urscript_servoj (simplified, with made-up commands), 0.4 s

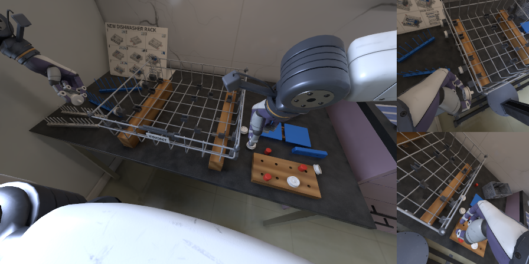R joints 132 30 -110 129 98 -72 94, 380 -59 199, -26 -1 -97, 97 1 -26, 5, tips 15 32 125, 16 61 125, 6 44 74, -10 40 66, -21 39 59. L joints 95 91 -78 79 114 -105 9, 369 534 216, -51 -49 -71, -83 8 55, 17, tips 15 -25 124, 15 -68 125, 7 -45 63, -10 -43 55, -22 -42 51. Torso joints 568. Base. Camera 122 22 513, 59 17 -79, 28 -96 0
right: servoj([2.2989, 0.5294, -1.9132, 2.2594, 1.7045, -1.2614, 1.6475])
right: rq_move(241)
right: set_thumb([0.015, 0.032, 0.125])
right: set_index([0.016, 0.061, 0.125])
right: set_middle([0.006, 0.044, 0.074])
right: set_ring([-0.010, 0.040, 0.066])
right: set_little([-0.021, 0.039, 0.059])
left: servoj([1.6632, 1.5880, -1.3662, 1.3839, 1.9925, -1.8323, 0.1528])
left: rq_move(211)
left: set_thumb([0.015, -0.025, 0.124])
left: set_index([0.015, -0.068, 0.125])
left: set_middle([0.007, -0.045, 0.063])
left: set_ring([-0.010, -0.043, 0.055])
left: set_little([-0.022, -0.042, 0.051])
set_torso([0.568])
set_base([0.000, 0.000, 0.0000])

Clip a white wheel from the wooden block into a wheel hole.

right: servoj([2.2545, 0.4799, -1.9667, 2.2773, 1.6161, -1.2057, 1.7260])
right: set_thumb([0.015, 0.032, 0.124])
right: set_index([0.016, 0.062, 0.125])
right: set_little([-0.021, 0.039, 0.060])
left: servoj([1.5068, 1.5590, -1.5224, 1.2541, 2.0942, -1.6769, 0.1429])
left: rq_move(250)
left: set_thumb([0.016, -0.040, 0.121])
left: set_index([0.017, -0.053, 0.121])
left: set_ring([-0.011, -0.042, 0.056])
left: set_little([-0.022, -0.042, 0.050])
set_base([0.000, 0.000, 0.0001])
